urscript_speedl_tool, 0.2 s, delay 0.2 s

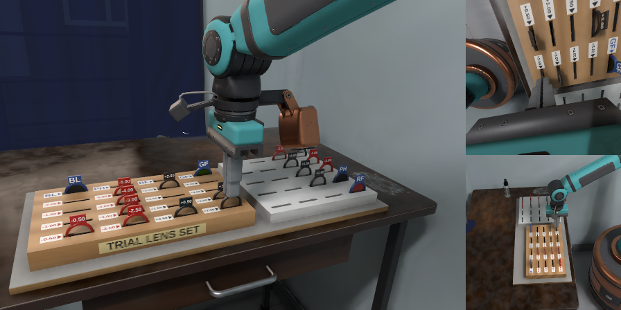R 9 261 539, 0 100 0, -41 0 91, 2. Camera 338, 2 35 94, 100 -4 0

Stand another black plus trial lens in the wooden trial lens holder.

speedl(in_tool([0.000, 0.000, 0.000, 0.00, 0.00, 0.00]), a=5)
rq_move(255)
